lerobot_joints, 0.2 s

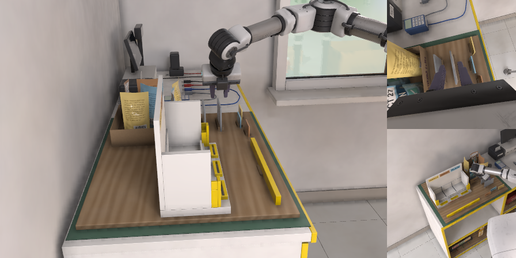R joints 29 104 -100 86 -106 102 121, 846 15 128, 22 -55 -81, -92 -39 1, 30. Torso joints 632. Base. Camera 499 1170 527, 32 -86 -40, -94 -34 -3
{"j1.pos": 28.7, "j2.pos": 104.1, "j3.pos": -99.6, "j4.pos": 86.4, "j5.pos": -105.6, "j6.pos": 101.6, "j7.pos": 121.5, "grip.pos": 27, "t1.pos": 631.9, "forward.pos": 0.0, "left.pos": 0.0, "turn_left.pos": 0.0}

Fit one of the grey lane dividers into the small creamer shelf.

{"j1.pos": 28.7, "j2.pos": 103.2, "j3.pos": -100.4, "j4.pos": 86.6, "j5.pos": -106.3, "j6.pos": 100.9, "j7.pos": 122.0, "grip.pos": 27, "t1.pos": 631.8, "forward.pos": 0.0, "left.pos": 0.0, "turn_left.pos": 0.0}
